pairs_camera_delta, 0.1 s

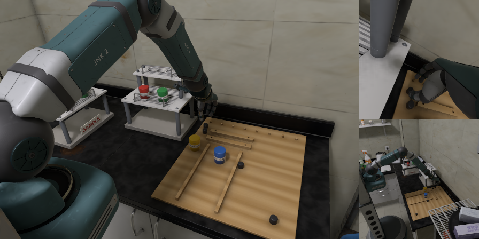R 104 -17 1015, -6 80 60, 66 -42 62, 34, tips 15 22 124, 24 72 125, 7 72 125. Base. Camera 601, -6 -84 -53

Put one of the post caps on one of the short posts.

position x=+1 y=+8 z=+5 rotation rx=+0.1 ry=+0.1 rz=-0.1 grip=-1 thumb thumb_x=+0 thumb_y=+0 thumb_z=+0 | base forward=+0 left=+0 turn_left=+0.0
